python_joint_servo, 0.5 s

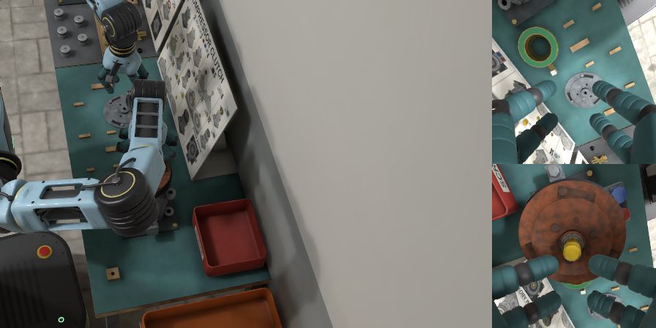R joints 120 33 -114 112 -69 75 96, 409 -92 206, 0 0 -100, -91 42 0, 22, tips 19 -20 109, 19 19 109, -19 19 109, -19 -19 109. L joints 124 36 -113 114 -66 77 -145, 405 102 231, 0 0 -100, -82 57 0, 32, tips 19 24 131, 19 -24 131, -19 -24 131, -19 24 131. Torso joints 696. Base. Camera 135 -960 1553, 30 48 -82, 93 -35 13
right.servo_j([2.100, 0.573, -1.998, 1.963, -1.199, 1.308, 1.679])
right.gripper.move(0.022)
right.move_thumb(0.019, -0.020, 0.109)
right.move_index(0.019, 0.019, 0.109)
right.move_middle(-0.019, 0.019, 0.109)
right.move_ring(-0.019, -0.019, 0.109)
left.servo_j([2.157, 0.624, -1.980, 1.985, -1.152, 1.352, -2.535])
left.gripper.move(0.032)
left.move_thumb(0.019, 0.024, 0.131)
left.move_index(0.019, -0.024, 0.131)
left.move_middle(-0.019, -0.024, 0.131)
left.move_ring(-0.019, 0.024, 0.131)
torso.move(0.696)
base.move(0.000, 0.000, 0.000)

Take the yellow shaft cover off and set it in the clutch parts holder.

right.servo_j([2.085, 0.584, -2.016, 1.983, -1.232, 1.282, 1.688])
right.gripper.move(0.007)
right.move_thumb(0.019, -0.013, 0.109)
right.move_index(0.019, 0.013, 0.109)
right.move_middle(-0.019, 0.010, 0.109)
right.move_ring(-0.019, -0.010, 0.109)
left.gripper.move(0.033)
left.move_thumb(0.019, 0.025, 0.130)
left.move_index(0.019, -0.023, 0.131)
left.move_middle(-0.019, -0.023, 0.131)
left.move_ring(-0.019, 0.023, 0.131)
